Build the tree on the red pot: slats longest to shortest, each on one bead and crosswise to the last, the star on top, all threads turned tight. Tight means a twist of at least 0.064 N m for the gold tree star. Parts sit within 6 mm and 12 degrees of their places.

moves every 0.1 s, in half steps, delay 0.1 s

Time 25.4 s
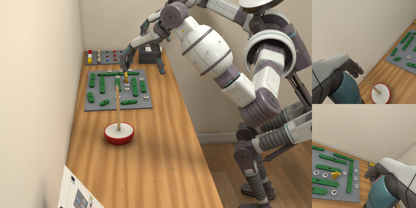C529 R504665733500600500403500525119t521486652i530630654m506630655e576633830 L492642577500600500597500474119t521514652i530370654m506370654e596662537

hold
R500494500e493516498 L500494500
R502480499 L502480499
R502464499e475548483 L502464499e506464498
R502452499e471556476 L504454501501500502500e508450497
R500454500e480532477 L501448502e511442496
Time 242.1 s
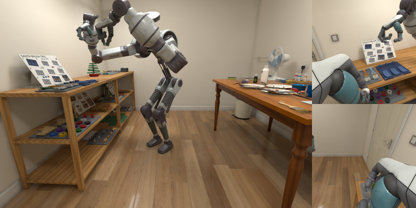C516 R366463583532593480446500416019t524530633i525585635m509554592e339489700 L417468523487589543598518492000t522453653i525432655m509445579e526500515

L467442511497506499500
L482470505
hold
L500500500
hold
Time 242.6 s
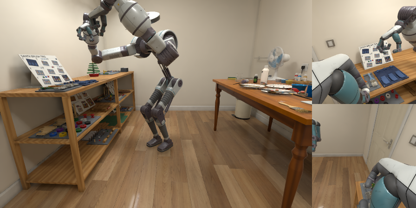C516 R366463583532593480446500416019t524530633i525585635m509554592e339489700 L411457525490590543598517488000t522453653i525432655m509445579e519493514

L500500500
Lt501490497i501509497 B500499498
L500500500502500499500 B500496494
B501492488
B501488483
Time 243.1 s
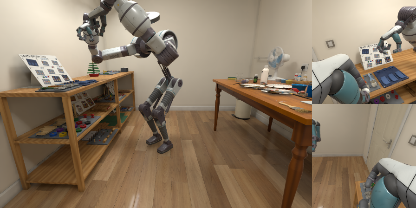C516 R366463584531593480446500416019t524530633i525585635m509554592e339489701 L410457526490590543598517488000t522453653i525432655m509445579e517493515

B501485478
B500482474
B500479470
L501500502 B501476465
B501473461
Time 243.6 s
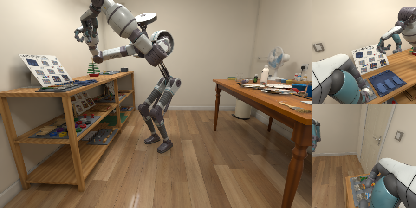C516 R351463603530593477439500421019t524530633i525585635m509554592e335489722 L390457541494590544596517480000t522453653i525432655m509445579e497493521

B501471457
B501469454
B500467451
B500465449
B500463447
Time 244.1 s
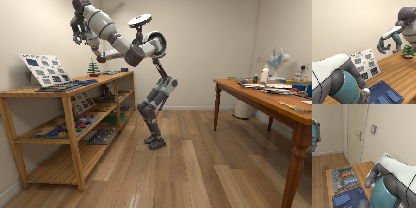C516 R327463646525593472425500433019t524530633i525585635m509554592e333489771 L354458579502590545591517462000t522453653i525432655m509445579e451493541

B501462445
B501461444
B500461443
B500461442
B500461442
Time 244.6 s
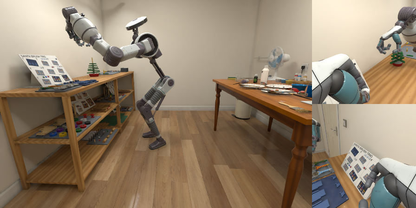C516 R311463695519593468414500449019t524530633i525585635m509554592e339489812 L325458623510590543582517446000t522453653i525432655m509445579e417493565

B500461443
B500461444
B501462445
B501464447
B501466449
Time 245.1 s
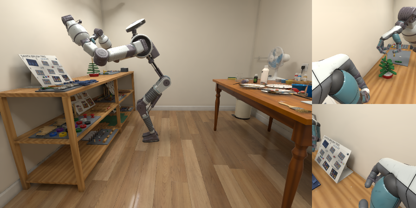C516 R305463758511593464405500470019t524530633i525585635m509554592e361489869 L301457686520590540568517428000t522453653i525432655m509445579e374493611

B500467452
B500469455
B501471458
B501474461
B501477466
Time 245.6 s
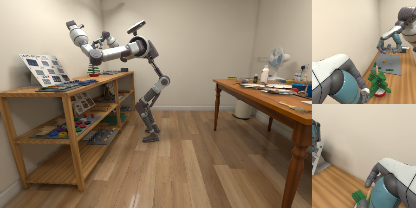C516 R310463805505593463401500487019t524530633i525585635m509554592e383489903 L294457734526590535554517418000t522453653i525432655m509445579e353493647

B501480470
B501483475
B500486479
B500489484
B500492489
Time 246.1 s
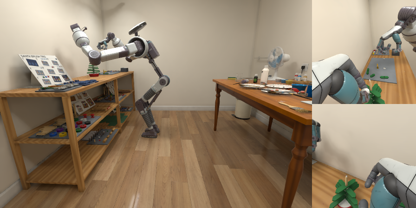C516 R315463829501593462400500496019t524530633i525585635m509554592e395489918 L293457760530590533546516413000t522453653i525432655m509445579e346493664

B501496495
hold
hold
hold
hold
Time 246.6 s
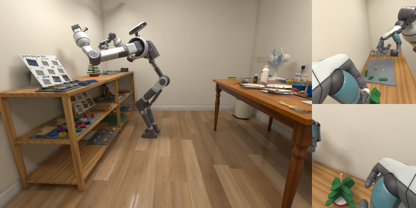C516 R316463834501593462400500498019t524530633i525585635m509554592e399489921 L293458765530590532545517412000t522453653i525432655m509445579e344493669

hold
hold
hold
hold
hold
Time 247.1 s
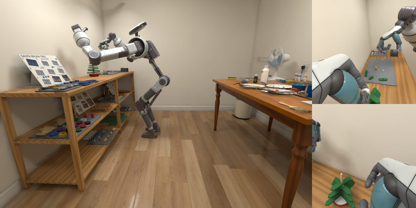C516 R317463834501593462400500498019t524530633i525585635m509554592e399489922 L293457765530590532545517412000t522453653i525432655m509445579e344493669

hold
R499512523 L505506525497496502500
R495526549 L510512551492490502500
R492540576 L518516582489486504500
R491548592500498500500 L523518599485484506500
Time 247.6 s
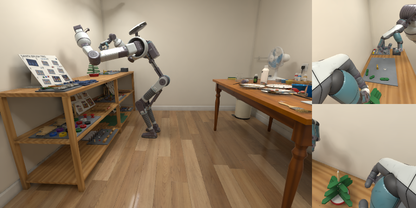C516 R316468843501593463400500498019t524530633i525585635m509554592e405492925 L295460775527592530550513414000t522453653i525432655m509445579e342493673

R491552599 L525522607484482504500
R491552599500498500500 L523524608484480504500
R490552597 L523524606484480504500
R491552599500498500500 L523524606484482504500t502491497i502510496
R491554599 L523524608486482503500
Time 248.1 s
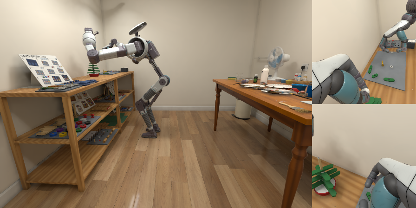C516 R313480867502593463400500496019t524530633i525585635m509554592e419498932 L300466800520596520562503422000t522453653i525432655m509445579e336490685

R491554599 L523526608485482502500
R490554597500498500500 L523532606485482502500e475472587
R490554597 L521536603485482502500
R490554597e536504512 L521542600485482502500
R492554596e531502510 L520548598484482500500
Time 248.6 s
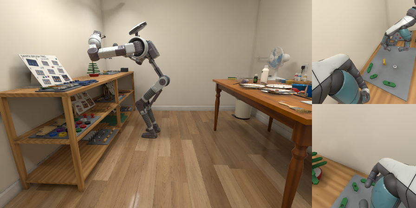C516 R311495894502593462400500494019t524530633i525585635m509554592e431502936 L306474828517598509574493434000t522453653i525433654m509445579e329483708

R492554596501498502500e524506507 L519554597486482499500
R491558594 L519560592486484499500
R489558595 L517566589487484501500e501498584
R489556595502500499500 L515570585488486500500e500470566
R491558594 L515574581489486497500e501450555
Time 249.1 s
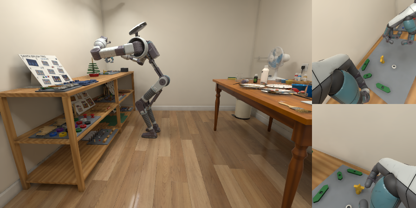C516 R308511922503592462400500493019t524530633i525585635m509554592e437504937 L312492855519598497584483449000t522453653i525433654m509445579e327479737

R491558592 L514578575489486497500e505472563
R491560592501498502500 L513584568490488499500e511506569
R490562593 L512590567492488498500e515524572
R490562593 L510590563492488498500
R490562593502500499500 L511594560492490498500
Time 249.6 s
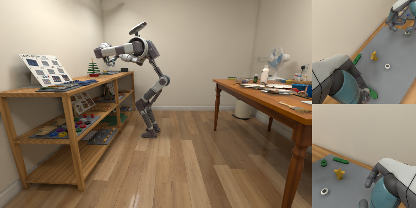C516 R306526945503592462400500491019t524530633i525585635m509554592e434505936 L315512872522597490589476460000t522453653i525433654m509445579e329477752

R490558590 L511592558495490498500e522530564
R490556585504498500500 L512592555495490498500e519502558
R491548571 L509584545495492498500e515480547
R494534551 L506572531497494499500e511486537
R497516527 L502554515e507504517
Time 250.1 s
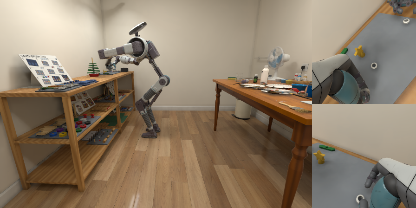C516 R304541967504592462400500490019t524530633i525585635m509554592e421503931 L318536886526596486591471470000t522453653i525433654m509445579e335480769

L500538504
R499498498502500499500 L499520498
L501506497500500500500
L500500500
hold
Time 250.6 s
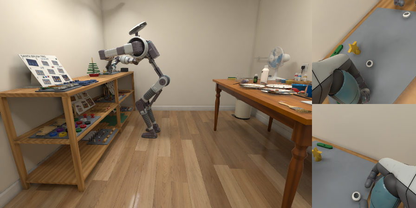C516 R304542969504593463400500490019t524530633i525585635m509554592e417501930 L318543887526596486591471470000t522453653i525433654m509445579e336482771

Lt502493498i501507498
L500504500t500498499i500502499
L500506500t500501500i500499500
L498504501501500502500
L497500502502500503500i500499500
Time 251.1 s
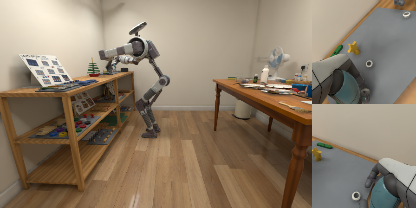C516 R304542969504593463400500490019t524530633i525585635m509554592e418501930 L318543887526596486591471470000t522455653i525433654m509445579e336482771

L495498503501500506500t500500499i500498500
L490496503502500508500t500502500i499496500
L490496503503500510500t500507500i499491500m500501503
L492496502503500510500t500511500i498487500m500500505
L492496502503500510500t500512500i498487500m500503507
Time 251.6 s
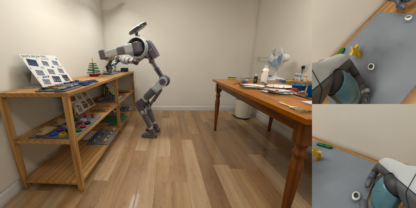C516 R304542969504593463400500490019t524530633i525585635m509554592e418501930 L316543888519597488593478470003t522459653i524426654m509445580e336482771

L490496503503500510500m500501508
L487498505503502510500m500500505
L489494504504502507500m500499505
L492482502503500505500
L496466497m500500503e495478496
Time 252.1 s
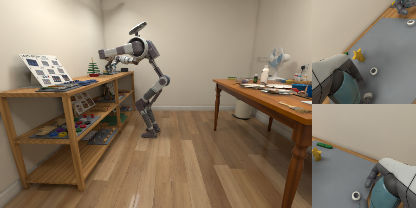C516 R304542969504593463400500490019t524530633i525585635m509554592e418501930 L313541889511599491594486469018t522469653i523415654m509446590e336481770

L498450485505504504500m500499503e486470471
L496442472507506505500e481474449
L493448467510506506500e481482449
L496462472509506504500e485486456
L497480486
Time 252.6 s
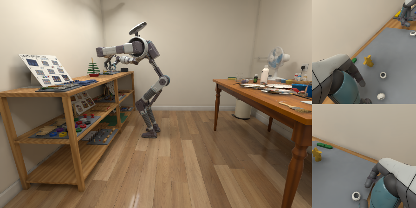C516 R304542969504593463400500490019t524530633i525585635m509554592e417501930 L312529884506600497593493465019t522470653i523415654m509445593e332475761

hold
hold
hold
L509518511502504503500
L516540525504508507500
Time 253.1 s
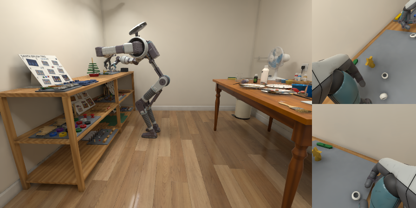C516 R304542969504593463400500490019t524530633i525585635m509554592e418501930 L311527883506600498593494463019t522470653i523415654m509445593e331474758

L521560534502510508500
L517564534502508508500e510530522
L499548528503504505500
L485526518
L476510511
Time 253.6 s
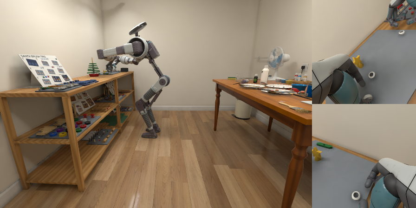C516 R304542970504593463400500490019t524530633i525585635m509554592e418501930 L313541892500600500590500457019t522470653i523415654m509445593e333481764

L475500512
L476492514
L476486511
L481462499e496476497
L486440483e489462481
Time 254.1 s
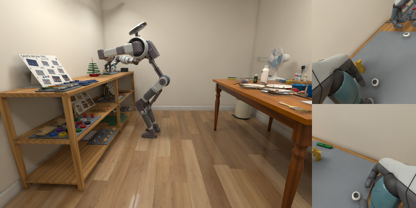C516 R304542969504593463400500490019t524530633i525585635m509554592e418501930 L307539894500600500590500457019t522470653i523415654m509445593e334481767

L491436471e487464473
L494450469e489476472
L497472481e493486479
L499492494500502500500
hold
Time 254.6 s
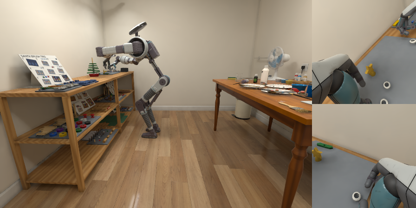C516 R304542969504593463400500490019t524530633i525585635m509554592e418501930 L305527888500600501590501457019t522470653i523415654m509445593e331474760

hold
R500510484t500501500i500498500 L510484481501508497500
R500524470499502503500t500505500i501495500 L518468458504516495500
R501528470 L524450436506524494500
R502522478499502503500i501495500 L531440421507530492500e480484394
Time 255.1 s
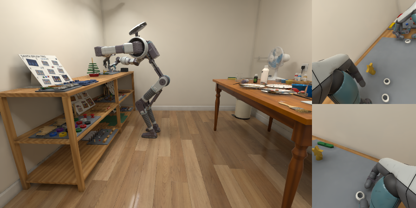C516 R304546966503593463400499491015t524533633i526582635m509554592e420505930 L308522883501600502586500450019t522470653i523415654m509445593e330473754

R500514488t500502500i500495500 L534436413508532489500e484482385
R501508497i500495500 L533438411508530489500
Rt499502500i500495500 L529440408508528489500
Rt499503500i500498500 L525442406505526488500
Rt500500499 L524444404506522490500e507492393
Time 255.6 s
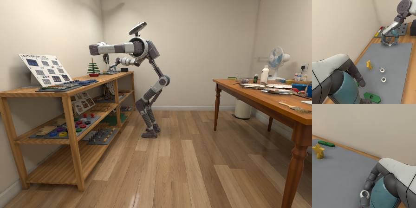C516 R304548964502593462400498492008t524536633i526576636m509554592e423508930 L317504857510599508568499427019t522470653i523415654m509445593e326470719

Rt500502499i500498499m500500498 L523448401506520490500e512492395
Rm500499496 L519450398506516490500e518496392
R499498498t501503499i501496498 L516454397507512492500e523500393
R499478494m500500496 L512458395507508492500e529502395
R498456485m500500496 L510460391508506493500e536504391
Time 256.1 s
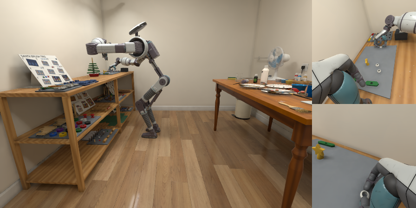C516 R304548963502593462400499492007t524537633i527575635m509554589e423508930 L322492833516598512558500419019t522470653i523415654m509445593e330469696

R495446455t500504499i501496499m500500496 L507464389508502493500e543506387
R493450422t499503499i500497499m500500496 L506466387510500494500e551504389
R490454403m500501497 L502470389510496494500e559502387
R490456400500500500500t500503499 L499474386510492497500
R489456401t501504499i501496498m500501498 L496478386510488497500
